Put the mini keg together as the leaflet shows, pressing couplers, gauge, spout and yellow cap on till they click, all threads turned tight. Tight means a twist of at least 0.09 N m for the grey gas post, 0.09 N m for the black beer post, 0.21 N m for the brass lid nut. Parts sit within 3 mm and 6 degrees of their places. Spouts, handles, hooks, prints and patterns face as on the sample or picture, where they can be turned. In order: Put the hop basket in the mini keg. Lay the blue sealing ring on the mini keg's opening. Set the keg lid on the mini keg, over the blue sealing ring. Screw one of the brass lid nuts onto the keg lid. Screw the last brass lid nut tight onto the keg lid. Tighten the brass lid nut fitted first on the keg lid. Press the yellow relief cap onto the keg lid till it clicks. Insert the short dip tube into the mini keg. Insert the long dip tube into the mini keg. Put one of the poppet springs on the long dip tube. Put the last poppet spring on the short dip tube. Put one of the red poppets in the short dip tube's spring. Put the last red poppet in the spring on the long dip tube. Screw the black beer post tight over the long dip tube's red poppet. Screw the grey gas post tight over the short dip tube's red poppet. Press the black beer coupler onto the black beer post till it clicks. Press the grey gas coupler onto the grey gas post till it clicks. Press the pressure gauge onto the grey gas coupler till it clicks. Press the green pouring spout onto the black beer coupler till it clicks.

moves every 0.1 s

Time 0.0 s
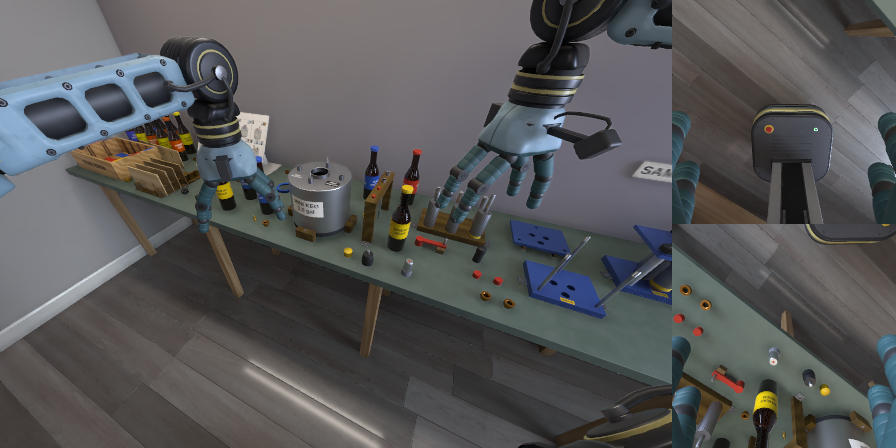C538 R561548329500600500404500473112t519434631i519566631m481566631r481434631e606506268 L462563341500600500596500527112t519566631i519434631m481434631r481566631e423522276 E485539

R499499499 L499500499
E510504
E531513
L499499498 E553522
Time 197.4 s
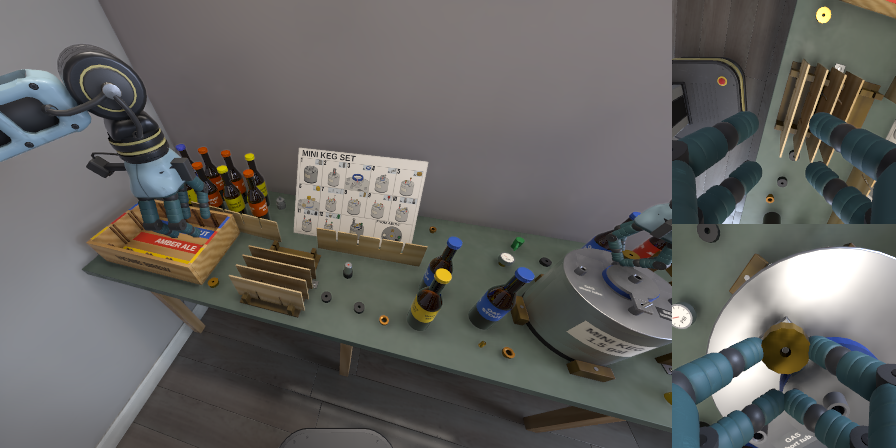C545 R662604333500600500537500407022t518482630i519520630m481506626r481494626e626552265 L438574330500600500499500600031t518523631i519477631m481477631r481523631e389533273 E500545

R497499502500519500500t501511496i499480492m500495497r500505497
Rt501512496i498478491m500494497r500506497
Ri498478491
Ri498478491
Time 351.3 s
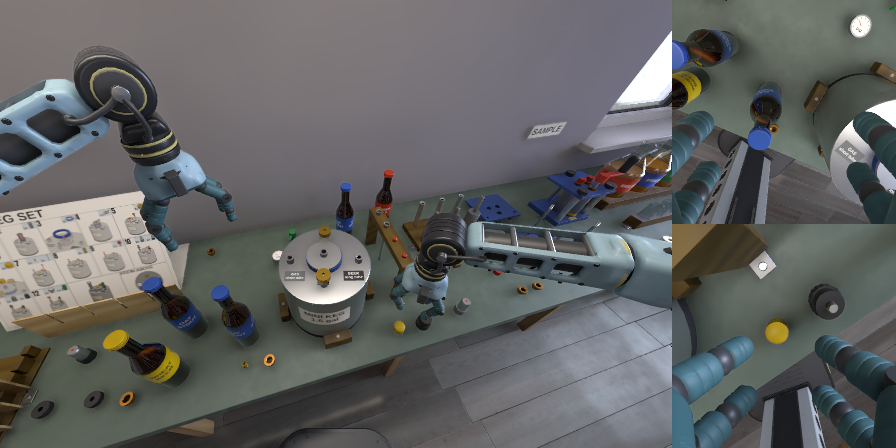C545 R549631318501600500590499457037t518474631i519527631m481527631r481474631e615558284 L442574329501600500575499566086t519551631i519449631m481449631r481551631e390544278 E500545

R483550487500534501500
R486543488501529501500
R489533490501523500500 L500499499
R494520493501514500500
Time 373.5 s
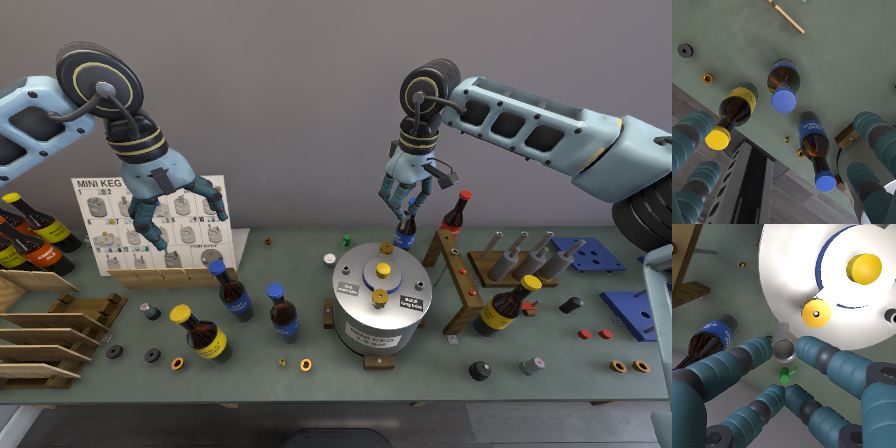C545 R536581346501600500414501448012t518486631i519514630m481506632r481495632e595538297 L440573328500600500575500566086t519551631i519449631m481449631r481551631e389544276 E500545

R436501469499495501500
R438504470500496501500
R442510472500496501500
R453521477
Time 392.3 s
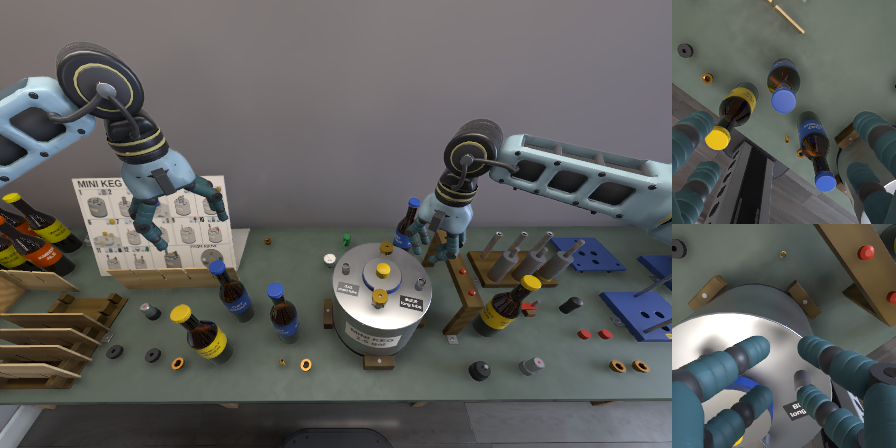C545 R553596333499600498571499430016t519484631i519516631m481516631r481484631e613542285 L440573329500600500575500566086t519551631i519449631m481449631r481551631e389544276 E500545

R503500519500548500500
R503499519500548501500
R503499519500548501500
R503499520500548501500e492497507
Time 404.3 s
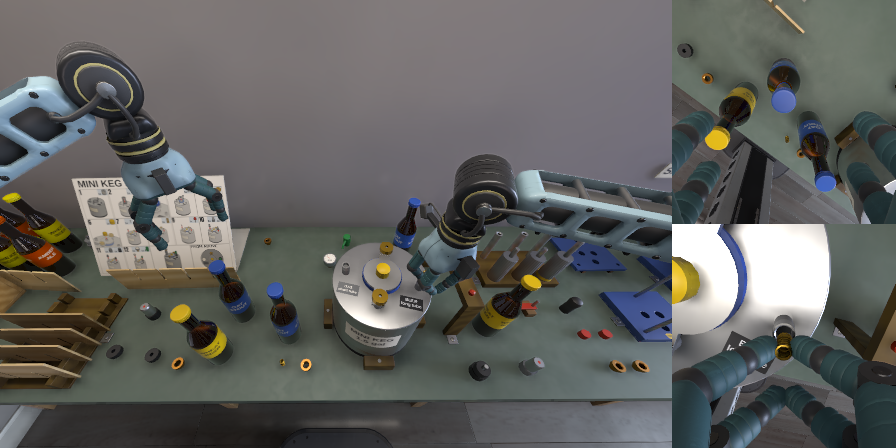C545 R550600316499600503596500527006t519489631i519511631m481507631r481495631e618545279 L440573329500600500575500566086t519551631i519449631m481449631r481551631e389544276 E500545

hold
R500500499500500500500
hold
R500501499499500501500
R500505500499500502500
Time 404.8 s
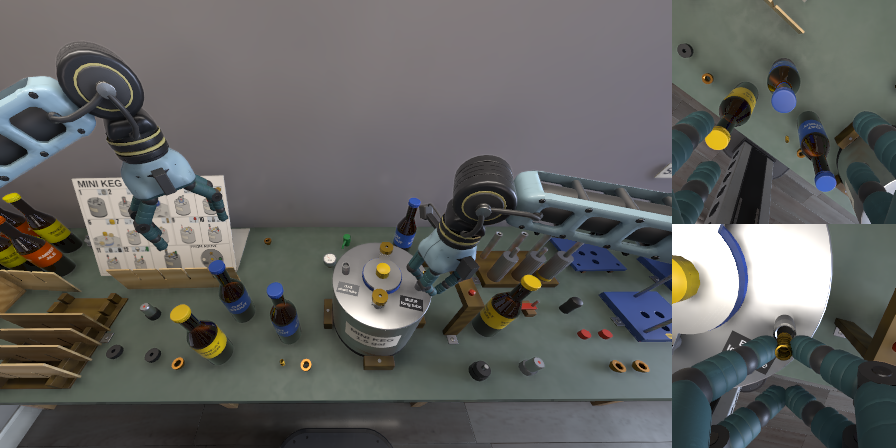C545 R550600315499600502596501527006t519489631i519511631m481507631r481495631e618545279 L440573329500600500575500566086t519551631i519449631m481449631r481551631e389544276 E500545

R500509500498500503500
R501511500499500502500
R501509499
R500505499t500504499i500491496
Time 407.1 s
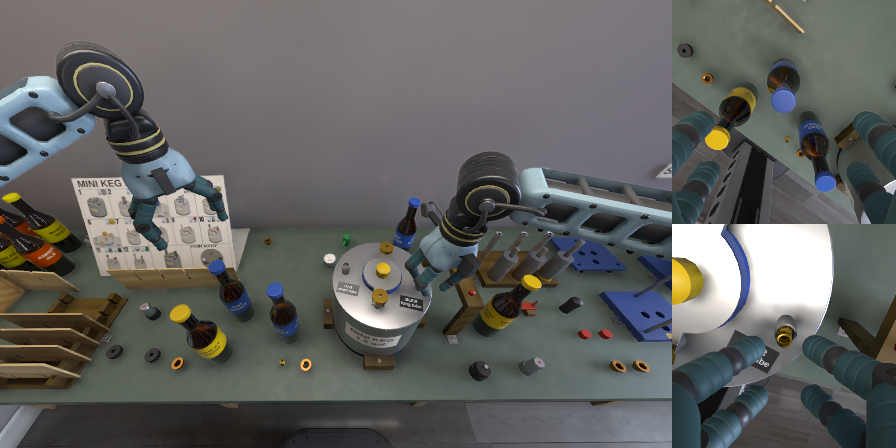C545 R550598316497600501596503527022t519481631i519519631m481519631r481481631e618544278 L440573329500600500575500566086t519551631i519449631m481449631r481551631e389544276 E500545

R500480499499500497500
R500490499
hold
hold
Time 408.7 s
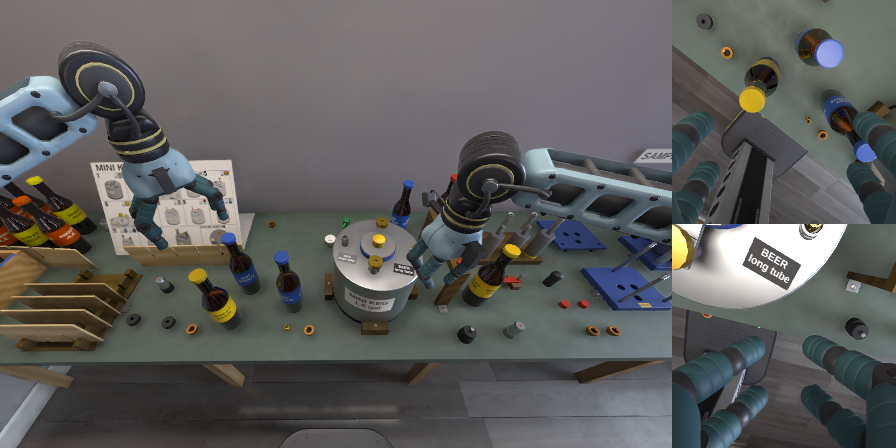C545 R550593315500600499596500527022t519481631i519519631m481519631r481481631e617542278 L440574328500600499575500566086t519551631i519449631m481449631r481551631e390544275 E500545

hold
hold
hold
hold
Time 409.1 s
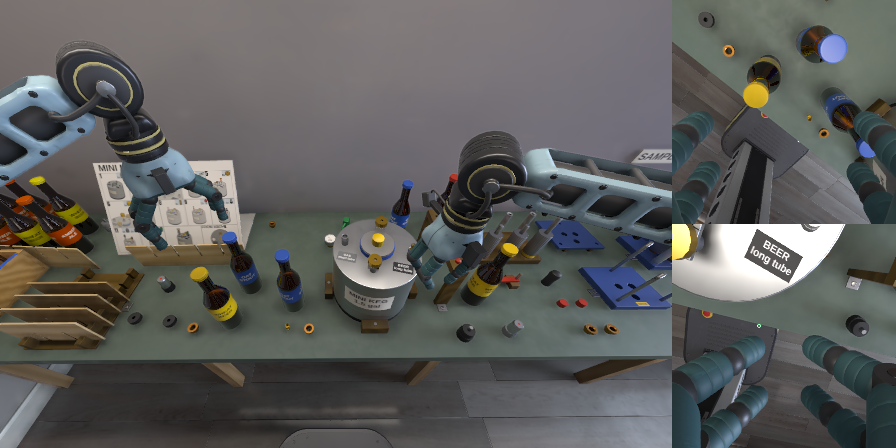C545 R550593316500600500596500527022t519481631i519519631m481519631r481481631e617542280 L440573329500600500575500566086t519551631i519449631m481449631r481551631e389544277 E500545

hold
hold
hold
hold
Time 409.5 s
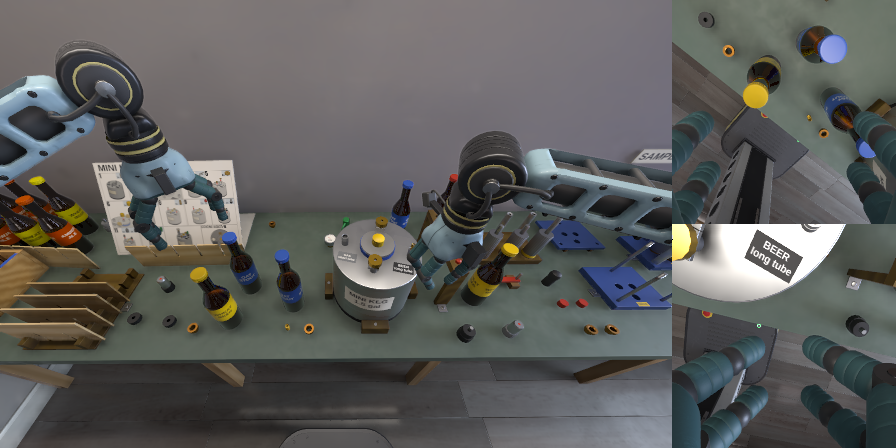C545 R550593316500600500596500527022t519481631i519519631m481519631r481481631e617542280 L440573329500600500575500566086t519551631i519449631m481449631r481551631e389544277 E500545

R507493505 L506511496500508501500t500492500i500509500m500510500r500491500
R515485510 L512523493500518502500t500489500i500512500m500512500r500488500
R525474517 L520539489501530504500t500489500i500512500m500512500r500489500
R533468521 L525550485502538505500t500489500i500512500m500512500r500489500
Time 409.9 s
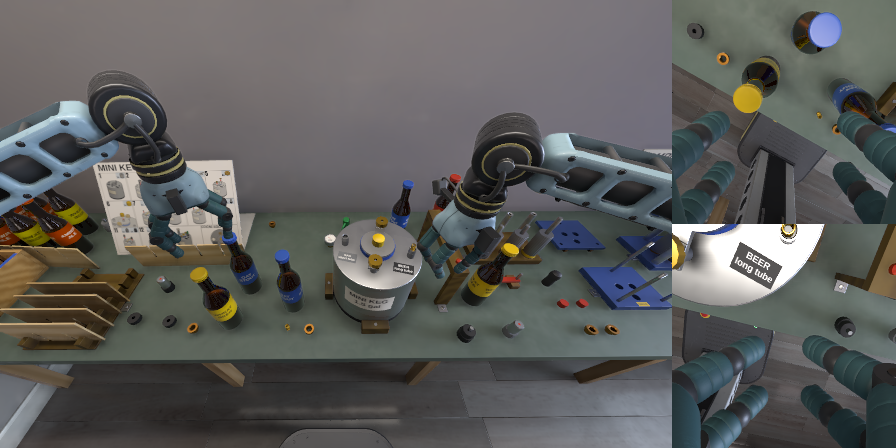C545 R555587320500600500596500527022t519481631i519519631m481519631r481481631e618541278 L444582326497600501588502547063t519539632i519460631m481460631r481541631e390546277 E500545

R536464524 L529557483503544505500t500489500i500512500m500512500r500488500
R536464524 L530560482503546505500t500488500i500512500m500512500r500488500
R531469521 L531561482504547504500t500488500i500512500m500512500r500488500
R524476516 L531562481504547503500t500489500i500512500m500512500r500488500e506518508
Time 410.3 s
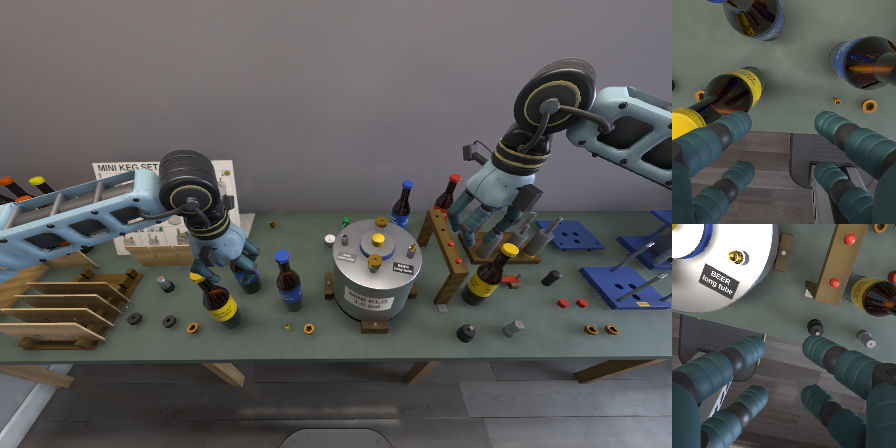C545 R567576328499600500596501527022t519481631i519519631m481519631r481481631e620539275 L454603321493599507600508495035t519524632i519474631m481474631r481527631e391552280 E500545

R514485509 L530562481505547502500t500494500i500506500m500506500r500494500
L529562481505547502500t500496500i500505500m500505500r500494500
L527562483505544501500t500494498i500508498m500508498r500492498
L525562485505539500500t500499500i500502500m500502500r500497500
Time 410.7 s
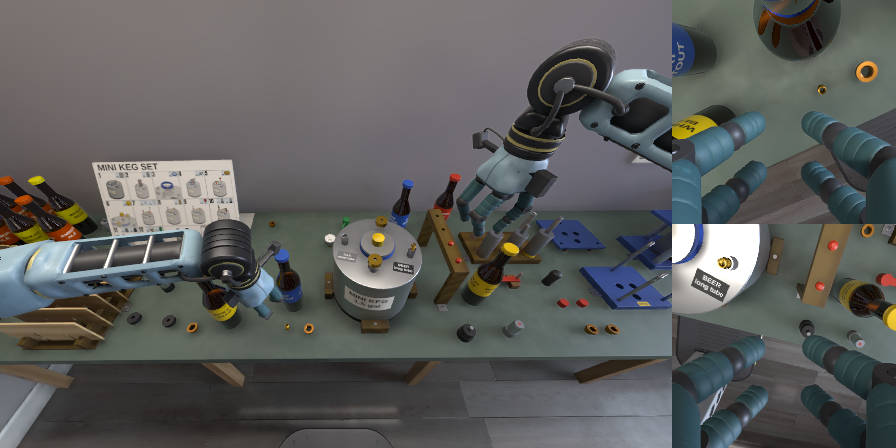C545 R569573330500600500596500527022t519481631i519519631m481519631r481481631e619538275 L464624316496599516583512445019t519517631i519482631m481482631r481518631e393559283 E500545

L519563488504530500500t500501500
L514561491503522499500
L507553494502513499500
L503541497
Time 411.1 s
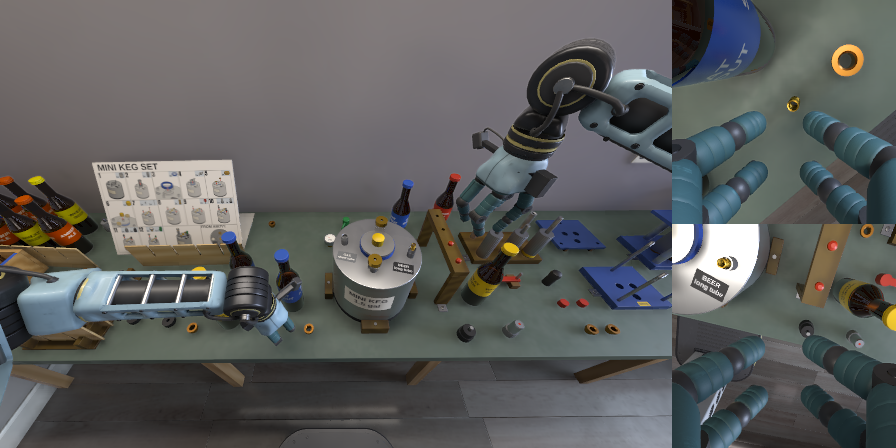C545 R569573330500600500596500527022t519481631i519519631m481519631r481481631e619538275 L469644313501598519567513427022t519519631i519481631m481481631r481519631e397568284 E500545

L500525498501502500500
hold
hold
hold
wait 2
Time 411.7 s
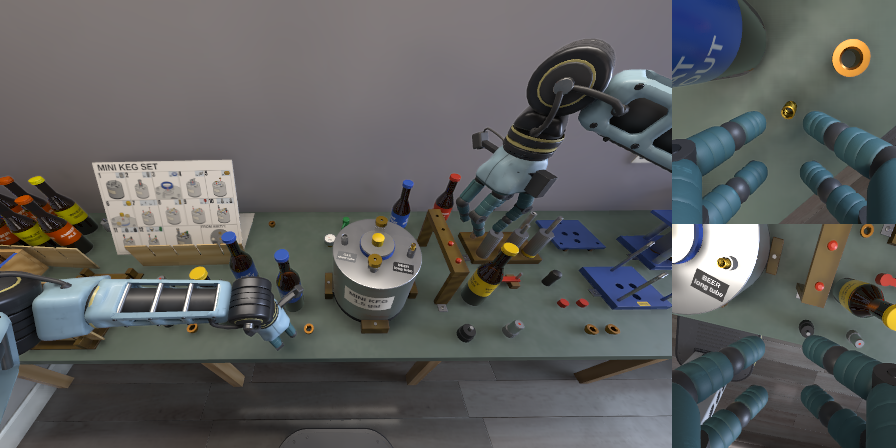C545 R569573330500600500596500527022t519481631i519519631m481519631r481481631e619538275 L469648313501598519566514426022t519519631i519481631m481481631r481519631e398571284 E500545

hold
L499500500
hold
L499500500
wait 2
L500508500
L501516500500500499500
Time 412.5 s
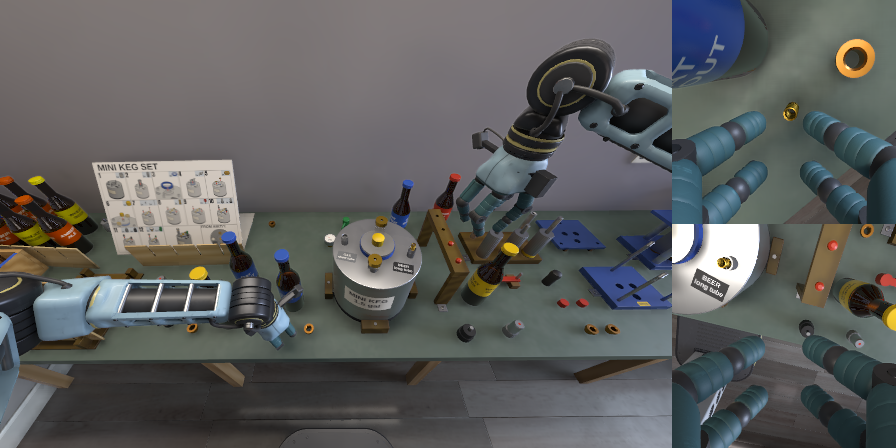C545 R569573330500600500596500527022t519481631i519519631m481519631r481481631e619538275 L469650313501598519566514426022t519519631i519481631m481481631r481519631e398571284 E500545

L501521499
L500519499
L500512499
L499506499501500500500
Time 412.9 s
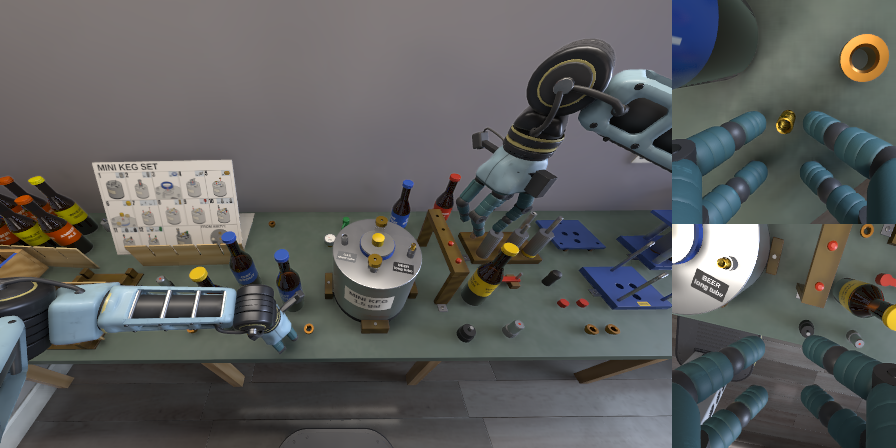C545 R569573330500600500596500527022t519481631i519519631m481519631r481481631e619538275 L469656313502598519566513426022t519519631i519481631m481481631r481519631e399574284 E500545

L500501499
hold
Lr500501500
hold
Lt500495500i500505500m500505500r500495500
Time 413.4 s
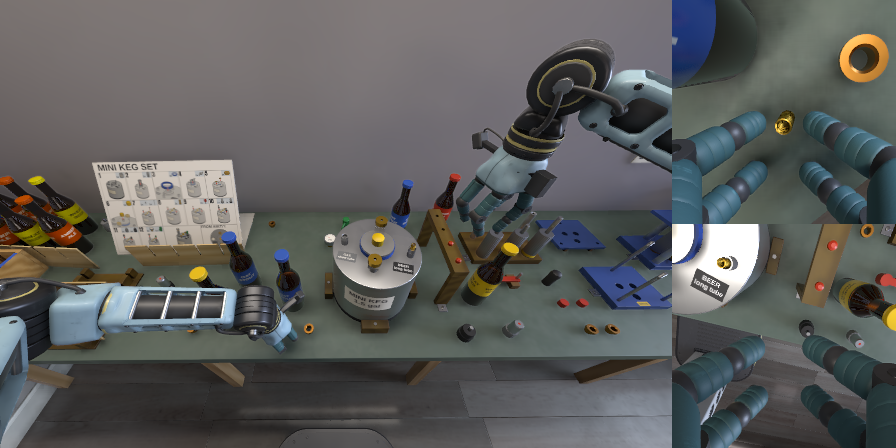C545 R569573330500600500596500527022t519481631i519519631m481519631r481481631e619538276 L469656313502598520566514426022t519519631i519481631m481481631r481518631e399574284 E500545

Lr500496500
Lt500495500i500506500m500505500r500496500
Lt500495500i500506500m500505500r500496500
Lt500495500i500505500m500505500r500496500
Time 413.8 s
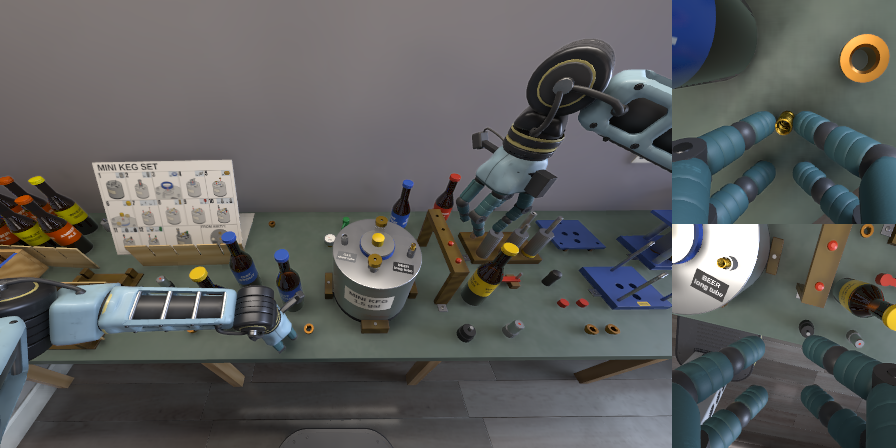C545 R569573330500600500596500527022t519481631i519519631m481519631r481481631e619538275 L469656313502598520566514426009t519512631i519488631m481487631r481513631e399574284 E500545

Lt500495500i500506500m500505500r500496501
Lt500500499i500501500m500505500r500496501
Lm500505500r500495500
Lm500505500r500494500
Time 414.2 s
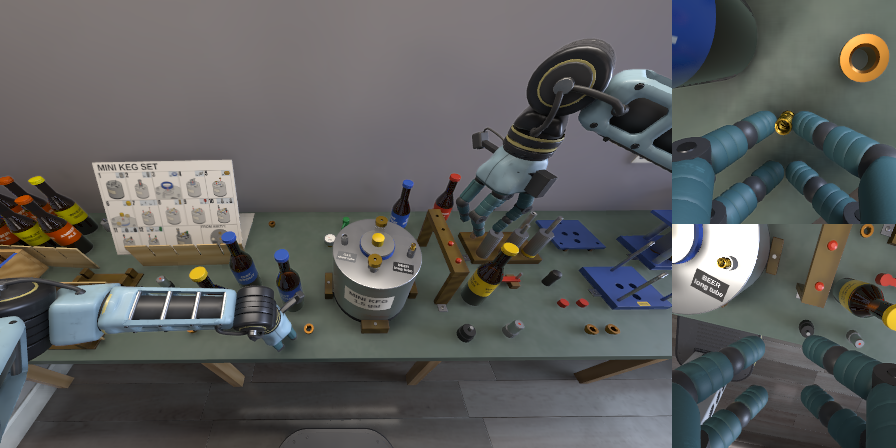C545 R569573330500600500596500527022t519481631i519519631m481519631r481481631e619538275 L469656313502598520566514426009t519513631i519488632m481493631r481508631e399574284 E500545

Lt500497500i500506498m500502499r500497499
Lt500494499i500510497m500505497r500494497
hold
Lt500494498m500506497
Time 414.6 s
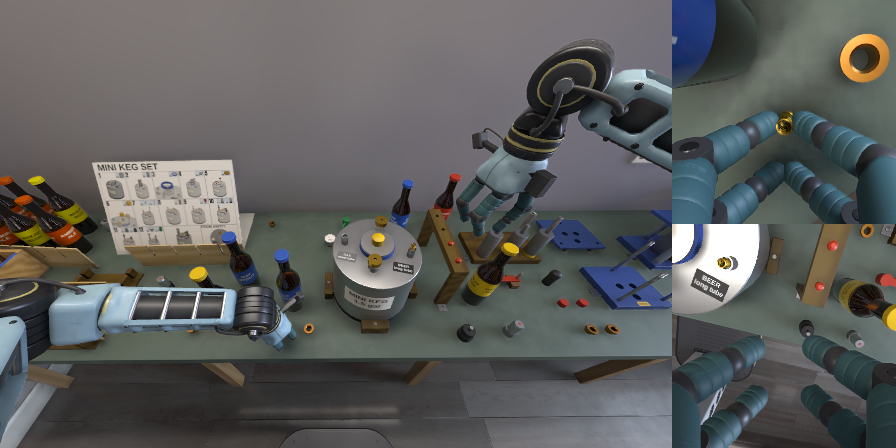C545 R569573330500600500596500527022t519481631i519519631m481519631r481481631e619538275 L469656313502598520566514426006t519512631i519490632m481494631r481506631e399574284 E500545

hold
hold
L499488500
L499475500e496486501
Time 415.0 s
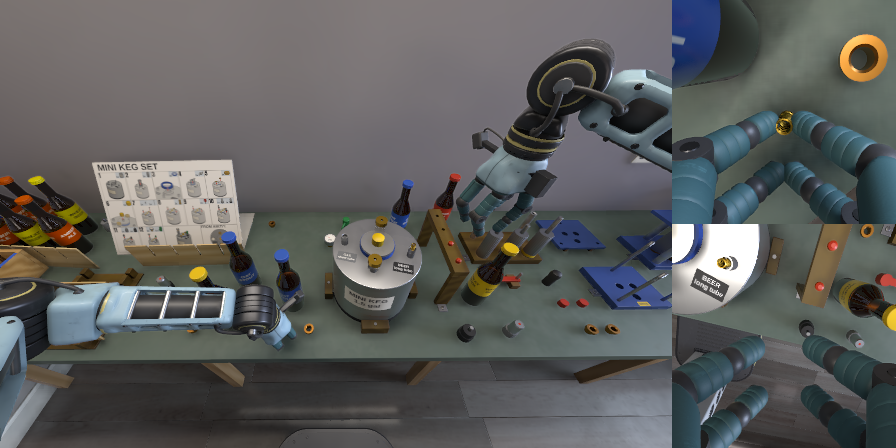C545 R569573330500600500596500527022t519481631i519519631m481519631r481481631e619538275 L469655313502598520566514426006t519511631i519489632m481494631r481507631e399574284 E500545

L500458500
L500446499
L500438499
L500435499
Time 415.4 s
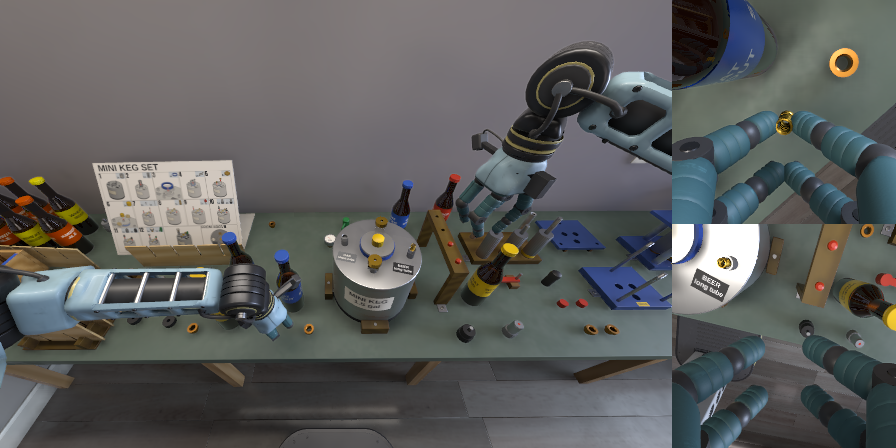C545 R569573330500600500596500527022t519481631i519519631m481519631r481481631e619539275 L469639313502598520566514426006t519511631i519489632m481494631r481507631e396567283 E500545

L500434499
L500433499
L500433499
L501433500
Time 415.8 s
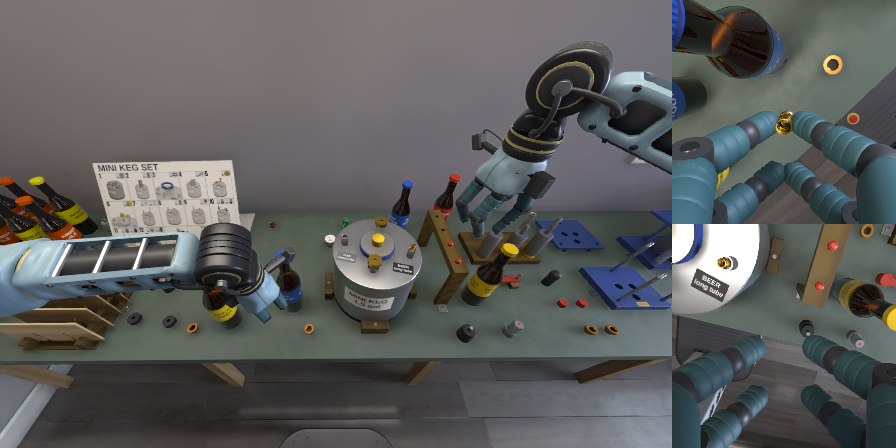C545 R569573330500600500596500527022t519481631i519519631m481519631r481481631e619539275 L469617313502598520566514426006t519511631i519489632m481494631r481507631e394558283 E500545

Re499499501 L506434505499501500500e506471508
L513438512499503500500
L525451523499505500500
L535466533499507500500
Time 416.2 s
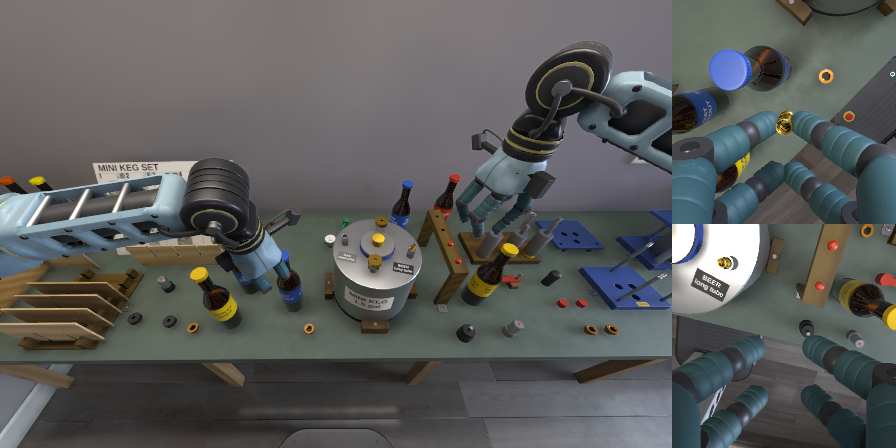C545 R569573330500600500596500527022t519481631i519519631m481519631r481481631e619538276 L474594319503598519563513424006t519511631i519489632m481494631r481507631e398549287 E500545

L543484540499509500500
L547497544500510499500
L548506545500511499500
L548510546500511499500
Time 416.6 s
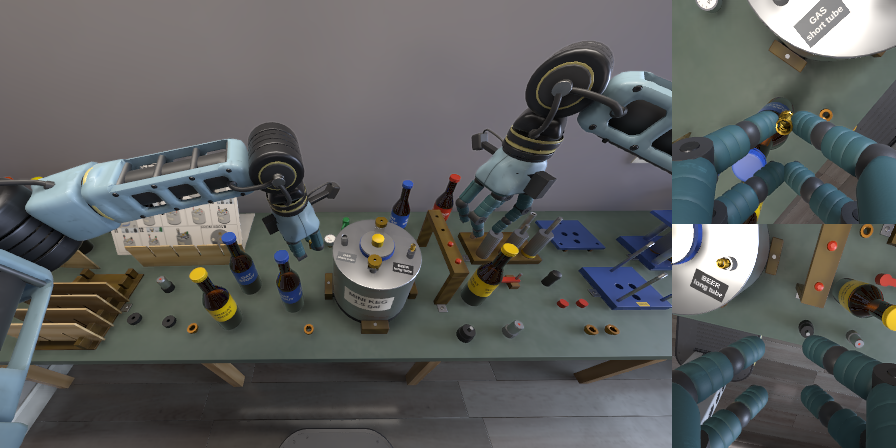C545 R569573330500600500596500527022t519481631i519519631m481519631r481481631e619538275 L490593334505598517554511417006t519511631i519489632m481494631r481507631e413548298 E500545

L547511545500510499500
L544511541501510499500
L533514532501507499500
L521516521502505499500
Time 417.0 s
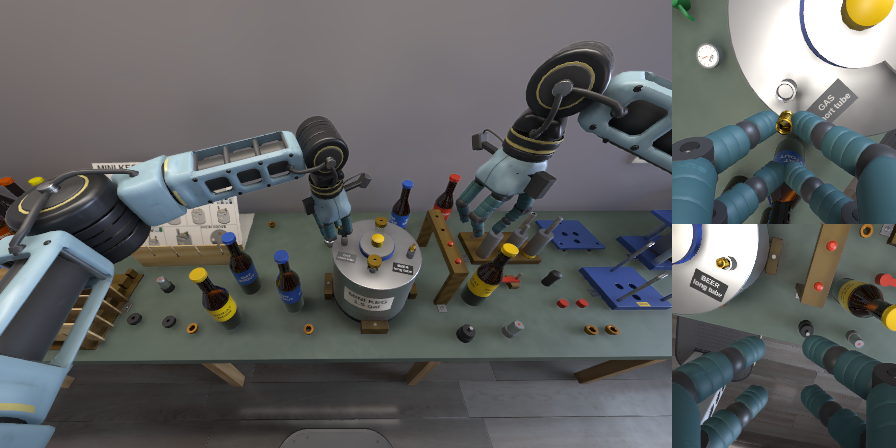C545 R569573329500600500596500527022t519481631i519519631m481519631r481481631e619538275 L503597347507599515545510411006t519511631i519489632m481494631r481507631e430549304 E500545

L510513510
hold
hold
hold
